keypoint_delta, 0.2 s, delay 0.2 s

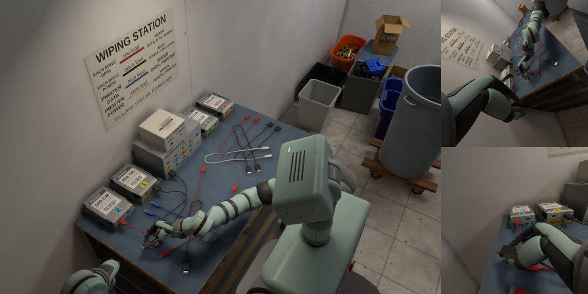R -242 1078 605, -63 62 -46, -58 0 81, 8, tips 14 25 104, 15 54 105, 5 38 53. L -282 900 391, -17 99 2, -14 0 -99, 7, tips 13 -25 105, 13 -54 105, 5 -37 62. Base. Camera 1132, 0 71 70, 100 0 0

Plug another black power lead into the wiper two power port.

R542481565463501560483501553t502522492i502477490m500500499 L500500500500500496501500505t500500500i500500500m500500500 B500500500
